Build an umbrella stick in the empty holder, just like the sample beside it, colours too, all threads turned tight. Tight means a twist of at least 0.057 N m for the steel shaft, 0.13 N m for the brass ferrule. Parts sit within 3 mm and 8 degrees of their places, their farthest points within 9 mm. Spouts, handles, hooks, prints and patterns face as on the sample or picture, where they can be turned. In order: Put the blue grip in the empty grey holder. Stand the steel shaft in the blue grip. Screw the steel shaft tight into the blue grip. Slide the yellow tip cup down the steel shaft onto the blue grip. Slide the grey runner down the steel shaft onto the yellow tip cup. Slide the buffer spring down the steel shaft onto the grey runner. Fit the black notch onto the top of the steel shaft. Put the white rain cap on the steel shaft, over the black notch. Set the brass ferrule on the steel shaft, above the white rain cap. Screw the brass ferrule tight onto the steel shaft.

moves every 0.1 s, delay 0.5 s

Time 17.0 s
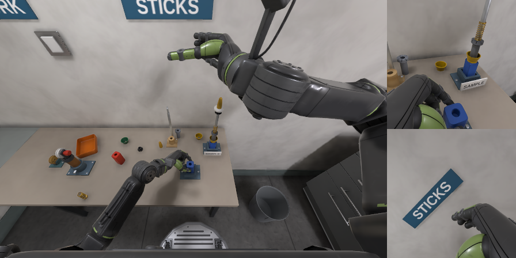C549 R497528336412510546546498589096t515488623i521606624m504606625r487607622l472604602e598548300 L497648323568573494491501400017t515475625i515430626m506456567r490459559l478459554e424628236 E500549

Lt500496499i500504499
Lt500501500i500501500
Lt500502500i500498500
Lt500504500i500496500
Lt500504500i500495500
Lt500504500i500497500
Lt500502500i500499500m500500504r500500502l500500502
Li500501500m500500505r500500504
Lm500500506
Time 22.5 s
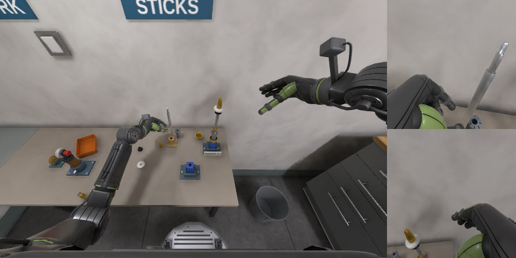C549 R556567338437574523534499594096t515488623i521606624m504606625r487607622l472604602e632551253 L466638372570567525534500406010t515470625i515435626m507457574r490460566l478461559e425623263 E500549

hold
Lt500494500i501507500
hold
Lt500494500i501507500
Lt500498499i500504499
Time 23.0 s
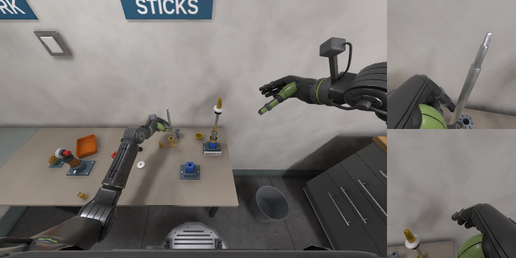C549 R556567338437574523534499594096t515488623i521606624m504606625r487607622l472604602e632551253 L470639374570567525534501406008t515470625i515436626m507457574r490460566l478461559e428623264 E500549

Lt500494498i500507498m500500499r500500499
Lt501490496i502511496m500500497r500500497l501500497
Lt501487495i502512495
Lt501487496m500500497r500500497
L499499499500500499500i501512495m500500497r500500497l501500497
Li502512496m500500497
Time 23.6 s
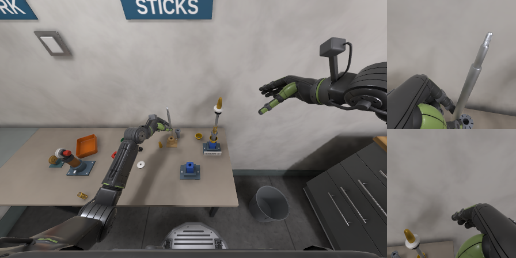C549 R556567338437574523534499594096t515488623i521606624m504606625r487607622l472604602e632551253 L470639374570567525534501406002t515466625i516442626m507457574r490460566l478461559e428623264 E500549

Lm500500497r500500497
L499498499m500500497r500500497l500500498
L499496499
L499492500m500500497r500499498l500499498
L499486500
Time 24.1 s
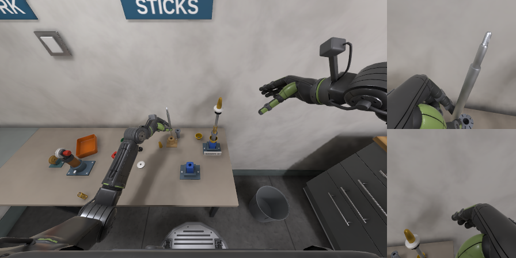C549 R556567338437574523534499594096t515488623i521606624m504606625r487607622l472604602e632551253 L470639374570567525534500406000t515465624i516443625m507456570r490460561l479461556e428623264 E500549

L500481499
L500476497t502488496m500499498r499499499l500499499
L501474494500501500500
L505477487500503500500
L509481478500505500500i502513496r500499499l500499499
